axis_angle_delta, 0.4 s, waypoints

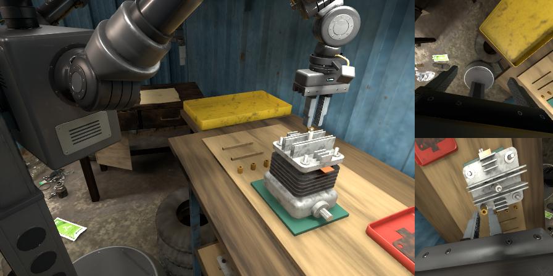R 402 -570 1053, 0 0 -100, -78 62 0, 19. L 551 48 1102, 0 0 -100, 0 -100 0, 110. Camera -173 -690 1297, 70 53 -48, 61 -79 0

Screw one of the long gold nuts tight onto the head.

right position: 0.0 0.0 -0.2; rotation: 0.00 0.00 1.00 48.5
left position: 0.0 0.0 0.0; rotation: 0.10 -0.05 0.99 0.1
